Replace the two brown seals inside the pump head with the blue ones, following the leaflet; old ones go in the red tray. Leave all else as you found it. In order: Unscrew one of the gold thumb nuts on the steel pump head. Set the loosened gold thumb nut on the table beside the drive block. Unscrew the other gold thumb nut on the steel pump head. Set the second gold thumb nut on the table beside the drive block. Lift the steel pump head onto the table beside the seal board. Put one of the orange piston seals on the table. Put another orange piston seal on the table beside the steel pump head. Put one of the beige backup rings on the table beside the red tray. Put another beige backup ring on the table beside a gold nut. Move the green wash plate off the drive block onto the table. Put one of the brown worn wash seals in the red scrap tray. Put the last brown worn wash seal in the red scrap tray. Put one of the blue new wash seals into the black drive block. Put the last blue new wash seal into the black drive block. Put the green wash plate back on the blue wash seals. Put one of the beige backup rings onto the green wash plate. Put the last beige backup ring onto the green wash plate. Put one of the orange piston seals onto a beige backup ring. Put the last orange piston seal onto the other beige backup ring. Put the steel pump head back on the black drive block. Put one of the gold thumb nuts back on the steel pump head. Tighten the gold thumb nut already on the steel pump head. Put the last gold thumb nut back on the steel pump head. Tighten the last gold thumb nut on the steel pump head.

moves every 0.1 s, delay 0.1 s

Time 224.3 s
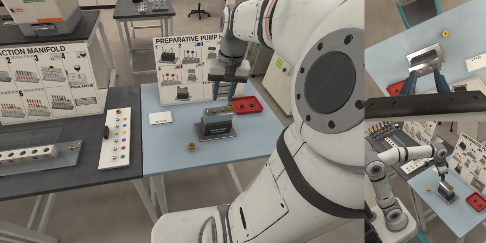C547 R527593356501600500400501495036e531513266

R464515474499451500500
R467525477499451501500
R472533480499451501500
R478539484499451501500
R483543488500451501500
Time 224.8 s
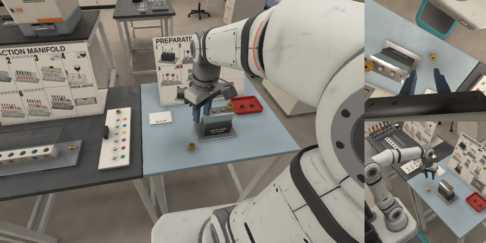C547 R511607345501600500441500420036e533513262

R488545491500452501500
R492545494500453500500
R496539497500459500500
R498530498500469500500
R500518499500481500500
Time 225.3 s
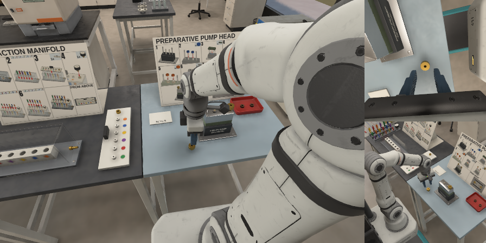C547 R507628342500600500512500401036e530513271

hold
R500501500500498500500
hold
R500500500
R500504501
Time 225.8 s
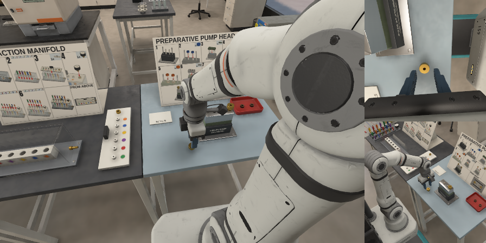C547 R507630342501600500519500402036e530513272

R499511501500501501500
R499516501
R499517500
R500514499
R500510500
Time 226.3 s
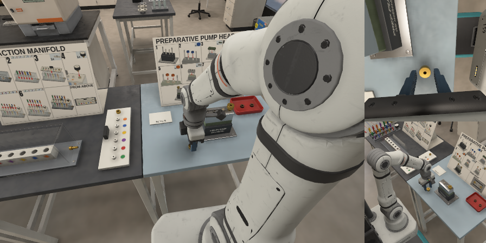C547 R507637342500600500519500402036e528514278

R500506500
R500503500
hold
hold
R500500500500500500484
hold
